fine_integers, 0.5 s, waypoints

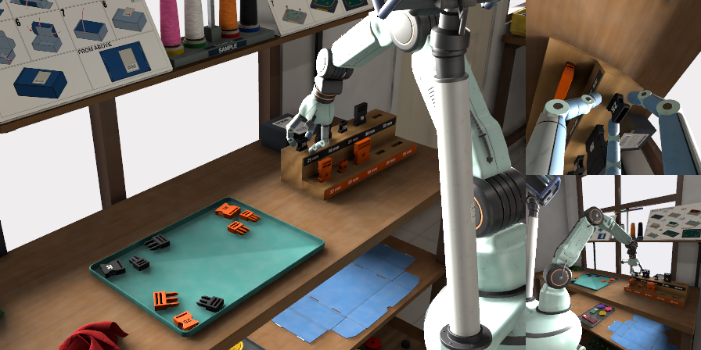R 548 -151 124, 34 2 -94, 94 -8 33, 45, tips 0 -28 146, 27 16 147, -27 16 147. Base. Camera -492 1137 879, 61 -65 -46, -73 -68 -1
54822,-15074,12377,21255,19705,3880,4453,0,-2829,14629,2725,1582,14714,-2667,1578,14669,0,0,0

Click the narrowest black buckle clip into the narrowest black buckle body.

54830,-13051,16084,20467,20418,3732,4394,0,-3023,14605,2516,1422,14598,-2563,1476,14568,-14,20,0
